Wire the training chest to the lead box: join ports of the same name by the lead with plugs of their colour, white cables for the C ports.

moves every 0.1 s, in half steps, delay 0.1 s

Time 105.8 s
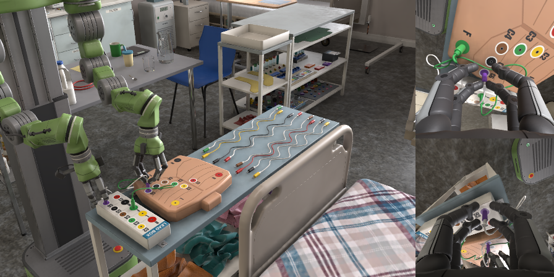C528 R407692517516598506463500593017t518483647i518516647m482516647r482483647e339651560 L445691538495598483595500469023t518520647i518481646m482491644r482509644e406641612

L498516504
L498522504
L498524507
L498522507m500514494
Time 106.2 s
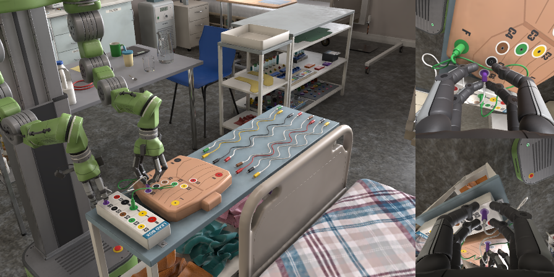C528 R407692517516598506463500593017t518483647i518516647m482516647r482483647e339651560 L445693538495598483595499469023t518520647i518481646m482491643r482508644e406642613

L496522505r500486494
L496524505m500514494r500487494
hold
Lr500486494
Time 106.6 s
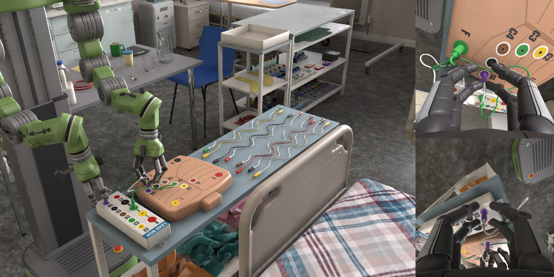C528 R407692517516598506463500593017t518483647i518516647m482516647r482483647e339651560 L445693538495598482595499469023t518520647i518481646m482491643r482509643e406642613

hold
hold
R498498501 L498506504t500498499i500501499m500494503r500506503
L500494503t500494498i500507498m500500502r500500502
R498498501 L498492501t500489496i500515495m500508498r500492497
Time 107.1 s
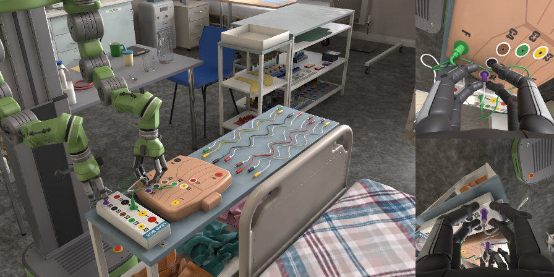C528 R407692517516598506463500593017t518483647i518516647m482516647r482483647e339651560 L445693538495598482595500469021t518518646i518482646m482489644r482510644e406642613

L497494502502500499500t500490497i500514495m500511496r500489496
Lt500503502i500496502m500494502r500508502
R497494502 L498492504m500492502r500510503
R494484502 L502476509m500491503r500510503
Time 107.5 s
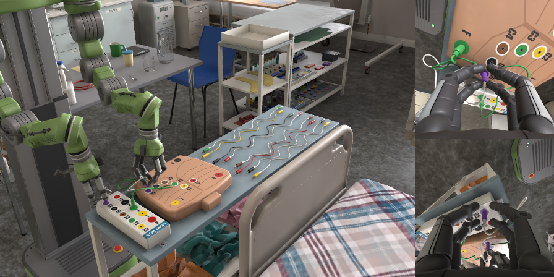C528 R407692517516598506463500593017t518483647i518516647m482516647r482483647e339651560 L445691538495598483595499469011t518514646i518487645m482486646r482514646e406641613

R490472497 L505460519m500496501r500504501
R485460494 L508442534m500499500r500499500
R478454491 L515436549498500501500m500501499
R469452489500500497500 L522450569496500501500e505500536
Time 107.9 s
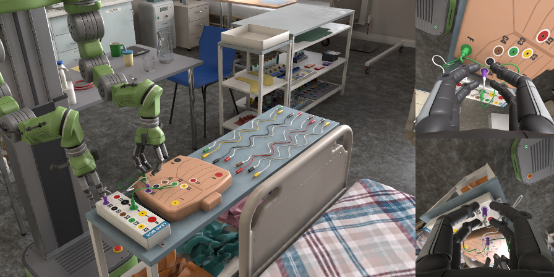C528 R404684516517598506463500593017t518483647i518516647m482516647r482483647e338647559 L447680545495598483595499469017t518516647i518484646m482483647r482517647e406638616

R459452483502500496500e492490496 L529466584494500502500m500501500e502508549
R451462475502500496500 L529478591495500504500
R446474468504500495500 L530486593495500504500
R443482468504498495500 L532488591492500503500
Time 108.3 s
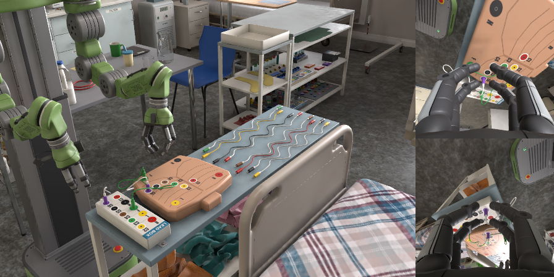C528 R394676511521598508463500593017t518483647i518516647m482516647r482483647e333645558 L454675563494597478595499469017t518516647i518484646m482483647r482516647e406640628

R442484466502498493500 L532486591492500503500
R440484468504500492500 L530486593494500502500
R441484469504500492500 L530488593494500502500
R443486468502500493500 L532488591494500502500
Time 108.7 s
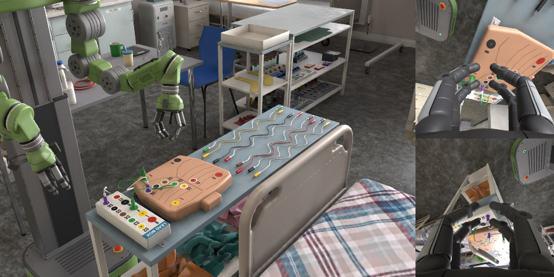C528 R381672503527596511462500593017t518483647i518516647m482516647r482483647e327643557 L461672583492596472595499470017t518516647i518484646m482483647r482516647e404639638

R444486470502500493500 L531488590495500504500
R452486474502500493500 L527488578495500504500
R461490479502500496500 L521490564496500501500
R477496490502500499500 L512494539
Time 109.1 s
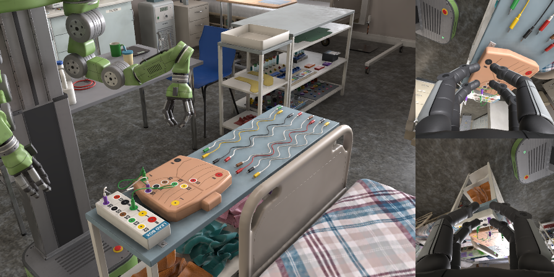C528 R372670498531594512462500593017t518483647i518516647m482516647r482483647e324641555 L467670599490594468595500470017t518516647i518484646m482484647r482516647e405637643

hold
R498500501
hold
R498498501 L498498501
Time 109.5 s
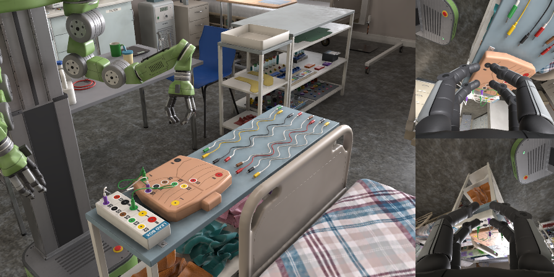C528 R370670497532594513462500593017t518483647i518516647m482516647r482483647e323640555 L468669602490594467595499470017t518516647i518484646m482484647r482516647e405637645

R498498501
B500502500
B501505500
B502511500
B503517500
